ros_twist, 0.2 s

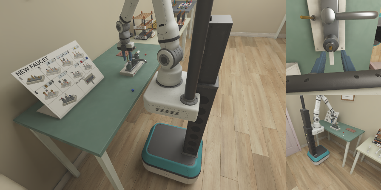R 390 -118 988, 1 1 -100, -100 0 -1, 35. Base. Camera -87 745 1457, 31 -70 -64, -93 -35 -8

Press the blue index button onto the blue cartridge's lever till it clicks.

twist: {linear: {x: -0.092, y: 0.181, z: 0.047}, angular: {x: 0.31, y: 0.06, z: 0.81}}
gripper: {position: 0.035}
cmd_vel: {linear: {x: 0.000, y: 0.000}, angular: {z: 0.00}}
